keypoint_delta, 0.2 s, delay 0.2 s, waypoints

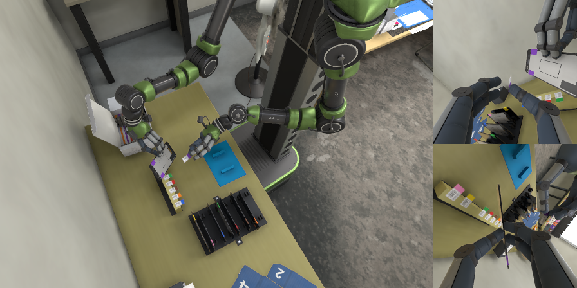R -219 973 466, 56 68 -48, 78 -62 3, 0, tips 0 -8 144, 12 5 146, -12 6 146. L -87 956 450, -57 -8 -82, -60 72 34, 13, tips 0 16 146, 12 -15 147, -12 -14 146. Base. Camera 1963, 0 89 46, 100 0 0

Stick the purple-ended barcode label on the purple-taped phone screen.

R537485480500499500500499500t500517491i500485492m500483491 L489493501501506497519499489t500505499i500496500m500496500 B500501500
